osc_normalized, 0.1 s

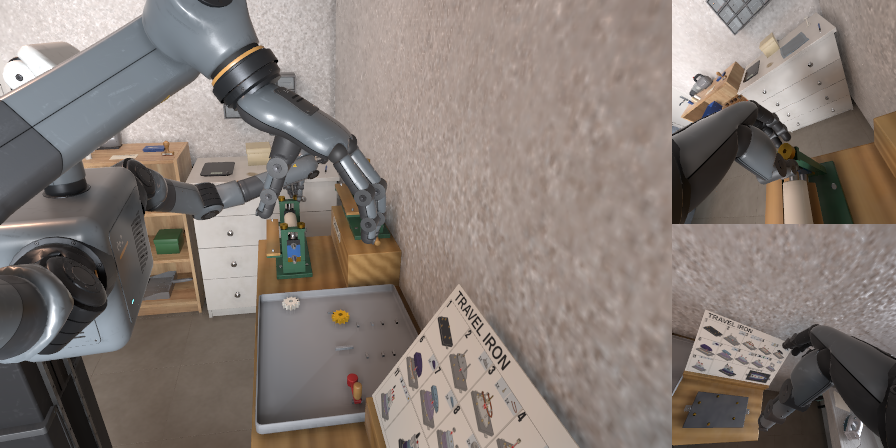R 412 -331 590, 0 0 -100, 91 -42 0, 96, tips 17 -13 122, 29 106 123, 6 107 125, -18 107 121. L 518 686 196, 1 -1 -100, 22 -97 1, 30, tips 17 -23 124, 26 -70 125, 6 -70 125, -13 -40 67. Base. Camera 340 -730 775, 20 88 -44, 97 -22 1

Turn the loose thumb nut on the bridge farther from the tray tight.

[0.000, 0.000, 0.000, 0.000, 0.000, 0.000, -1.00, 0.000, 0.000, 0.000, 0.000, 0.000, 0.000, 0.000, 0.000, 0.000, 0.000, 0.000, 0.000, 0.000, 0.000, 0.000, 0.003, -0.009, 0.216, 0.58, 0.000, 0.000, 0.000, 0.000, 0.000, 0.000, 0.000, 0.006, 0.000, 0.000, 0.000, 0.000, 0.000, 0.000, -0.001]
